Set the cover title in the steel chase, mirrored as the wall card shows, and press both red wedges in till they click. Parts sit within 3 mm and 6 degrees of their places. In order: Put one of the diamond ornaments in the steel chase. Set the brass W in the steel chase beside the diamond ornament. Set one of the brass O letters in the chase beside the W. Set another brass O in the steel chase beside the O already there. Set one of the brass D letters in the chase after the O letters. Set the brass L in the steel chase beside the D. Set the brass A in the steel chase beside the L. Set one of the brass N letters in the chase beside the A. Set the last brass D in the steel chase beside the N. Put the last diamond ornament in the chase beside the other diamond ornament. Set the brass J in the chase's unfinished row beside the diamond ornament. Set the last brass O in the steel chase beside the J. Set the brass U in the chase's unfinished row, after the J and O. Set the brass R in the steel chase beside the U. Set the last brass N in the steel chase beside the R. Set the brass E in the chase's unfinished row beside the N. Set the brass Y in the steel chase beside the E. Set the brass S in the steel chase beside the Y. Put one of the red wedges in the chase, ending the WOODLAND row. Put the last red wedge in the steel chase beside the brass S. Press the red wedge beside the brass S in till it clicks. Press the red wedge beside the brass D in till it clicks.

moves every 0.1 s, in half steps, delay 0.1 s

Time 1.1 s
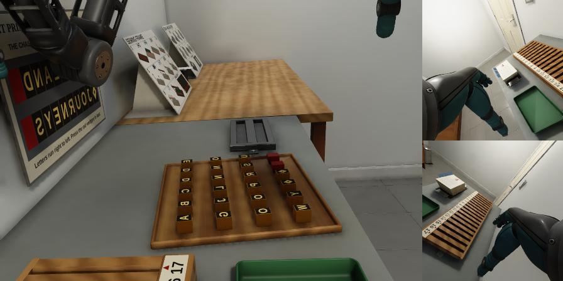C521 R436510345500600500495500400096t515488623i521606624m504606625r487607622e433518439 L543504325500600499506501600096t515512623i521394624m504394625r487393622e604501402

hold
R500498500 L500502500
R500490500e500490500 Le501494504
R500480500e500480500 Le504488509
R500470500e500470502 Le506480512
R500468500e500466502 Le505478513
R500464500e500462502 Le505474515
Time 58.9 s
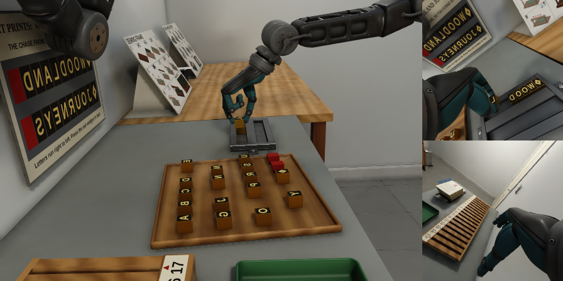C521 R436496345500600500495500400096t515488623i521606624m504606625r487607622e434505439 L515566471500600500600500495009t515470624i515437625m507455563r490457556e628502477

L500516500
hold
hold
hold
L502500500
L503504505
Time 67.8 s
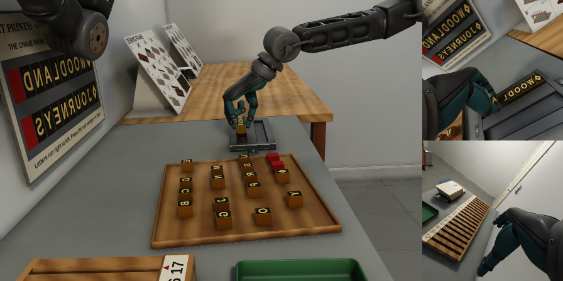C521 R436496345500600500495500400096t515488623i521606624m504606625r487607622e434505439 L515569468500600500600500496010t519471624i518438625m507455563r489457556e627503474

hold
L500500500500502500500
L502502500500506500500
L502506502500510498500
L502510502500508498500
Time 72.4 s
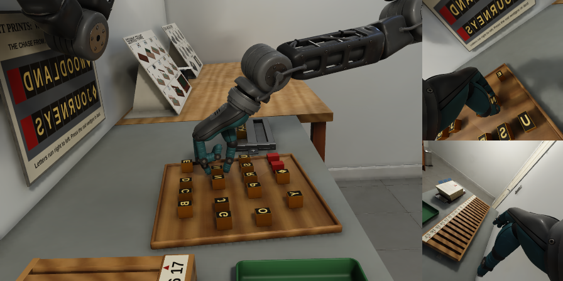C521 R436496345500600500495500400096t515488623i521606624m504606625r487607622e434505439 L499573414500600500600500505011t515473625i515437626m506456574r490460566e606511445

Lt502479493i504521491r500500497
L500498500t502476492
L500488498t502476492i504522491m500500497r500500497
L502474500m500500497r500500497
L504460511m500500497
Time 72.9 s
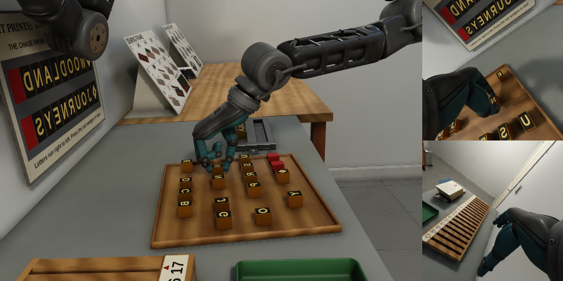C521 R436496345500600500495500400096t515488623i521606624m504606625r487607622e434505439 L499571414500600500600500505009t515472624i516439625m506456570r490460561e606511445

L508454528500502502500m500500497r500499497
L518466557500504500500
L529486582500506500500t503476492m500500497r500499497
L533498600500506500500
L534500602500506500500m500500497r500499498
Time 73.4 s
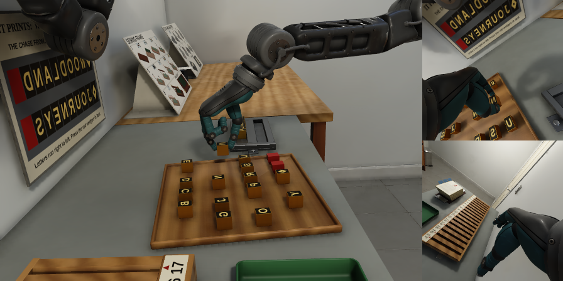C521 R436496345500600500495500400096t515488623i521606624m504606625r487607622e434505439 L504565430500600500600500502009t515472624i516439625m506456566r490459557e614510452

L533500600500506500500
L533500600500506500500m500499497r500499499
L533500600500506500500
L533500598500506498500
L529506582
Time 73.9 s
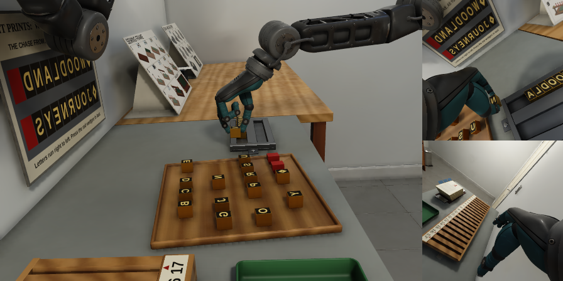C521 R436496345500600500495500400096t515488623i521606624m504606625r487607622e434504439 L512565454500600500600500497010t515472624i516439625m506455563r490458556e624506466

L520512564500504500500
L510520535
L505522513
L500514502
hold
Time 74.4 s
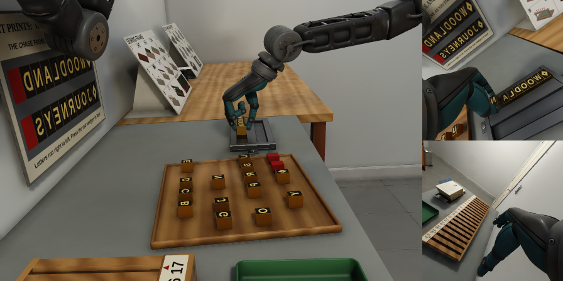C521 R436496345500600500495500400096t515488623i521606624m504606625r487607622e434505439 L515569463500600500600500495010t515472624i516439625m506455563r490458556e627504471

L500500500
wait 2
L500502502
L501504504500498500500
L501508506
L501510506
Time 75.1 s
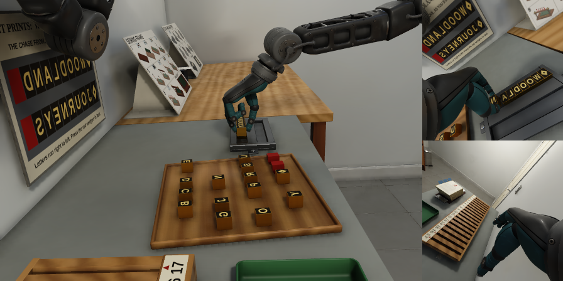C521 R436496345500600500495500400096t515488623i521606624m504606625r487607622e434505439 L515569464500600500600500496010t515472624i516439625m506455563r490458556e627504471

L499512504
L499512504t504476492i503521492r500499500
L501512504
L502508502
L500504500
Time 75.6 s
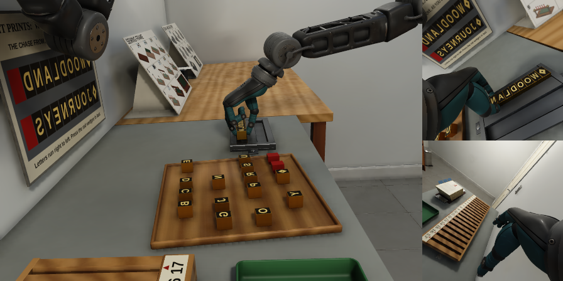C521 R436496345500600500495500400096t515488623i521606624m504606625r487607622e434505439 L515572465500600500600500496010t515471624i515438625m506455563r490457556e627504472

hold
hold
Lt502488497i502511497
L500500500t499500500i500501500
Lt500502500i500498500
L500498500t500504500i500496500
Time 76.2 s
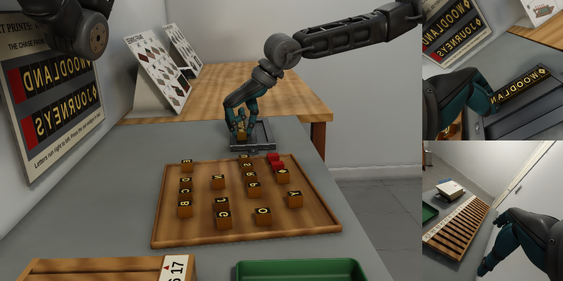C521 R436496345500600500495500400096t515488623i521606624m504606625r487607622e434505439 L515572465500600500600500496012t515473624i515438626m506455563r490457556e626504472

L500490500t500509500i499488500m500500502r500501502
L500478498i500488500m500503504r500502506
L497468493t500504500i500493500m500500505r500503507
L490464481m500500506r500502507
L474474451500498500500t500498500m500500506
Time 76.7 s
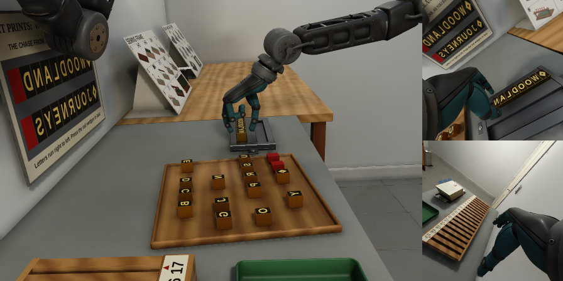C521 R436496345500600500495500400096t515488623i521606624m504606625r487607622e434505439 L515568464500600500600500496025t515481624i515426626m506456567r490459562e627504471

L460488421500496500500m500500506r500500503
L451498401500494500500m500501504
L447500398500494500500m500500502
L447502398m500500501
L449502398500496500500
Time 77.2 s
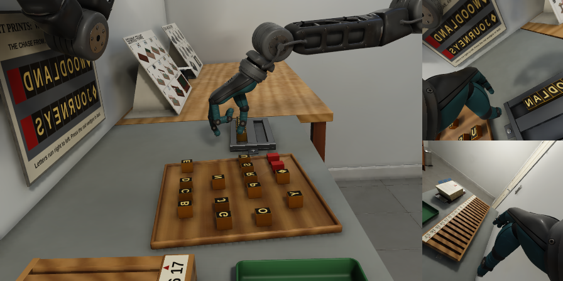C521 R436496345500600500495500400096t515488623i521606624m504606625r487607622e434505439 L504565443500600500600500500023t515480625i515426626m506457574r490460566e615510459

L450500396500494500500
L449500398500494500500
L447500398500494502500
L449502400500494502500
L455504410500496500500
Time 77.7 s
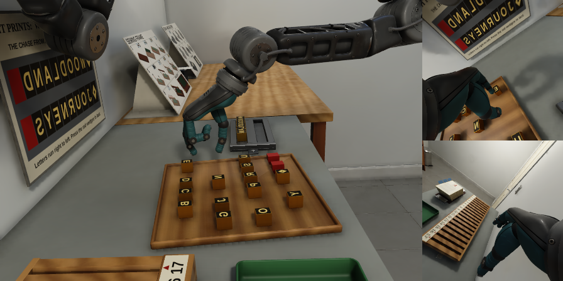C521 R436496345500600499495499400096t515488623i521606624m504606625r487607622e434505439 L492566418500600500600500504023t515480625i515426626m506457574r490460566e599513444

L460506421
L472506444
L483506465
L493504484
hold
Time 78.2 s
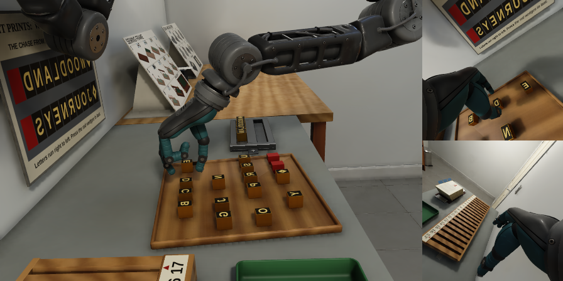C521 R436496345500600500495500400096t515488623i521606624m504606625r487607622e434505439 L484567403500600500600500505023t515479624i515426626m506457574r490460566e590511436

hold
hold
L502516502500498500500t500495500i500506500
L501528504
L501532504t500495500i500506500
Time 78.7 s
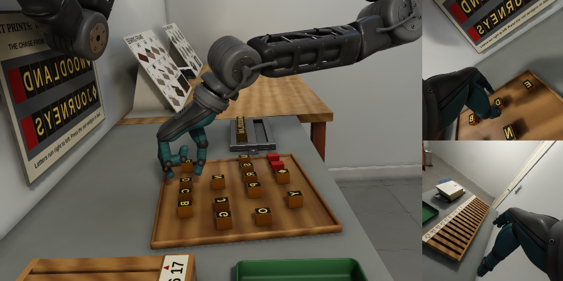C521 R436496345500600500495500400096t515488623i521606624m504606625r487607622e434505439 L484570403500600500600500506018t515476625i515430626m506457574r490460566e590512436

L500524502t500495500i500507500
L500514500i500506500
L500506500t499496500i500507500
Lt499500500i500503500
Lt500491498i501510497m500500499r500500499
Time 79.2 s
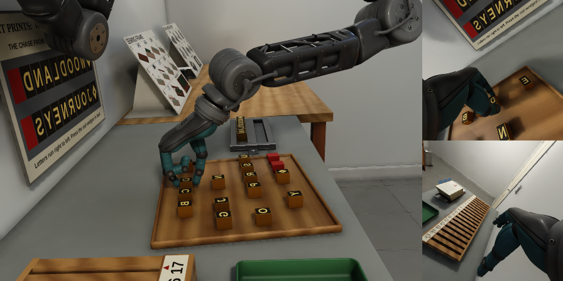C521 R436496345500600500495500400096t515488623i521606624m504606625r487607622e434505439 L484573403500600500600500506011t515473625i515436626m506457574r490460566e590512437

Lt502482494i503518493m500500497r500500497
Lt503476492i504523491
Lm500500497r500500497
L500498500t502476492m500500497r500500497
L500488500i503522491m500500497
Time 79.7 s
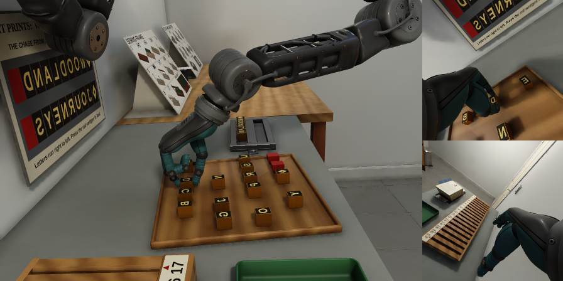C521 R436496345500600500495500400096t515488623i521606624m504606625r487607622e434505439 L484573403500600500600500506009t515471624i516438626m506456570r490460562e590512437

L500474502m500500497r500500497
L506460512
L514454528500502500500t503476492m500500497r500499497e524504520
L532468557500504500500
L544486580500504500500
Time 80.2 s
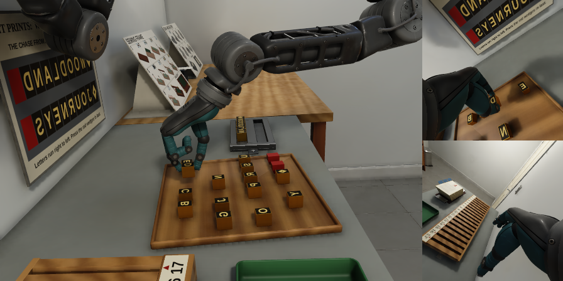C521 R436496345500600500495500400096t515488623i521606624m504606625r487607622e434505439 L487565408500600500600500505009t515471624i515438625m506456566r490459558e594512440

L553500594500506500500m500500497r500499498
L552500596500506500500
L552500596500506500500
L552500596500506500500m500499499r500499499
L552500596
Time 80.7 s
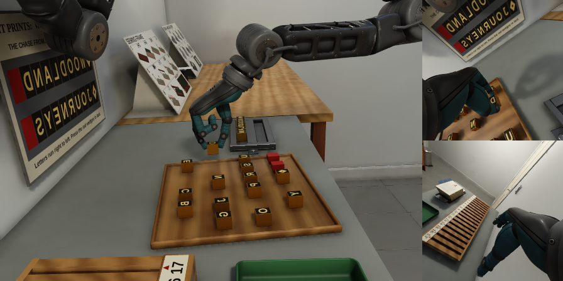C521 R436496345500600500495500400096t515488623i521606624m504606625r487607622e434505439 L500565432500600499600500500009t515471624i515438625m506456563r490458556e611511454

L553500594500506498500
L552500596502506498500
L551502592502506500500
L544506580
L535512561500502500500
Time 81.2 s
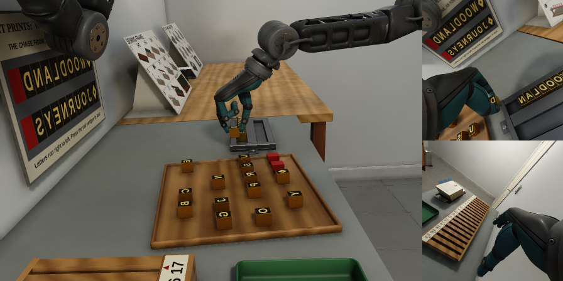C521 R436496345500600500495500400096t515488623i521606624m504606625r487607622e434504439 L513565455500600500600501496009t515471624i515438625m506455563r490457555e625506466

L519518533
L507522514
L500516500
hold
hold
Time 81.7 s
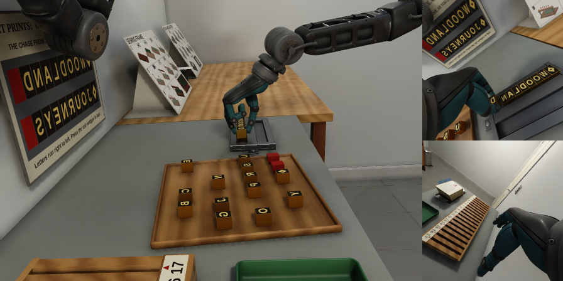C521 R436496345500600500495500400096t515488623i521606624m504606625r487607622e434505439 L515569459500600500600500495009t515471624i515438625m506455563r490457555e627504469

hold
L500500500
L501502504
L501506506
L501510506
L499510504
L500512502
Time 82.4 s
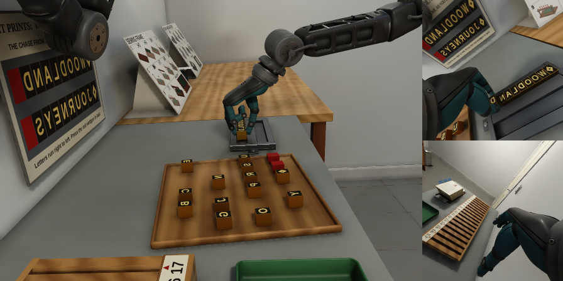C521 R436496345500600500495500400096t515488623i521606624m504606625r487607622e434505439 L515570460500600500600500495009t515471624i515438625m506455563r490457555e627504469

L502512502
L502510502
hold
L500502500
L500502500
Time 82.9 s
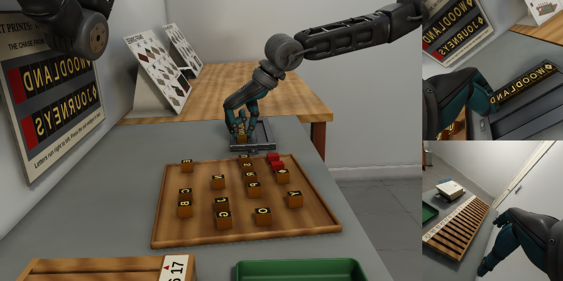C521 R436496345500600500495500400096t515488623i521606624m504606625r487607622e434505439 L515572461499600500600501495009t515471624i515438625m506455563r490457555e626504469

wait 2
L500500500t502483495i502515495
Lt501495499i501505499
L500498500t500501500i500499500
L500496500t500503500i500497500
L500488500t500505500i500494500m500500501r500500501
L500478498t500509499i500489499m500500502r500502505
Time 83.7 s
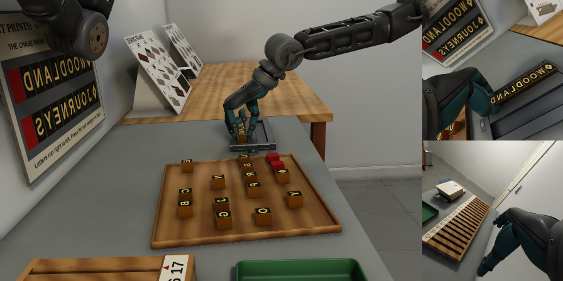C521 R436496345500600500495500400096t515488623i521606624m504606625r487607622e434505439 L515572461500600500600500495013t515474625i515435626m506455563r490457555e626504469

L502468492t500506500i500491500m500501507r500503506
L505464479t500503500i500495500m500501509r500503507
L512474447500498500500m500501508r500501506
L521490417500496500500m500500505
L528500396500494500500
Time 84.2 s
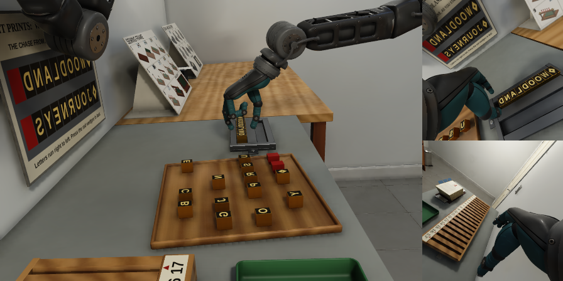C521 R436496345500600500495500400096t515488623i521606624m504606625r487607622e434505439 L517565454500600500600500496024t515480624i515426625m506457572r490460564e629503464

L529500390500494500500
L529502390500494500500r500500501
L529502390500494500500
L529502390500494500500
L529502390500494500500m500500501
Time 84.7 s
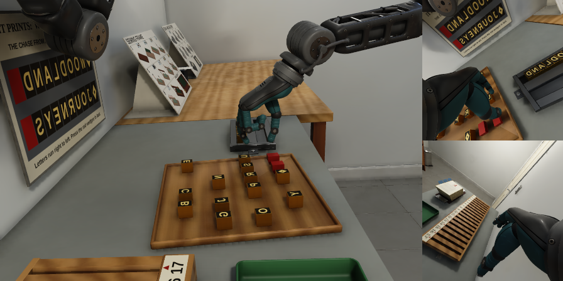C521 R436496345500600500495500400096t515488623i521606624m504606625r487607622e434505439 L524565427500600500600500501024t515480624i515426625m506456574r490460566e633500449

L526506401500494500500
L523508417
L515510442
L511508461
L504504482
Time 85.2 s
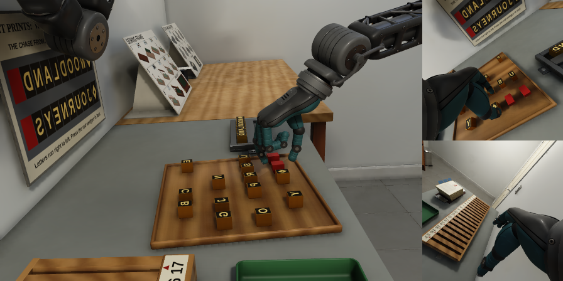C521 R436496345500600500495499400096t515488623i521606624m504606625r487607622e434505439 L530567406500600500600500504024t515480624i515426625m506457574r490460566e633498440

L501500494498498500500
hold
hold
hold
L502514502t500495500i500505500
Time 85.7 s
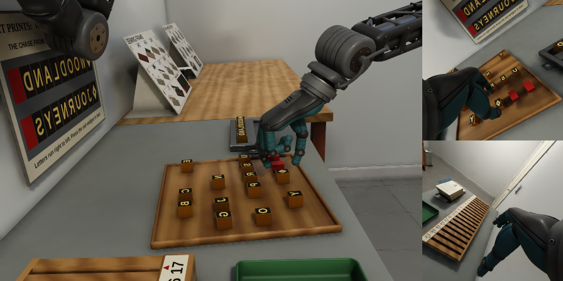C521 R436496345500600500495500400096t515488623i521606624m504606625r487607622e434505439 L530567405500600500600500505024t515480624i515426625m506456574r490460566e633498440

L501528504
L501532504t500495500i500505500
L500524502t500496500i500505500
L500514500t500496500i500505500
Lt500496500i500505500
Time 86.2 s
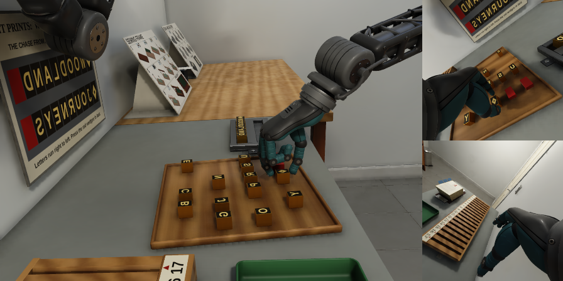C521 R436496345500600500495500400096t515488623i521606624m504606625r487607622e434505439 L530573405500600500600500505014t515474624i515433626m507457574r490460566e632499441

Lt500495500i500506500
Lt499500500i500503500
Lt500492498i501509498m500500499r500500499
Lt501483495i502516494m500500497r500500497
Lt503476492i504522491
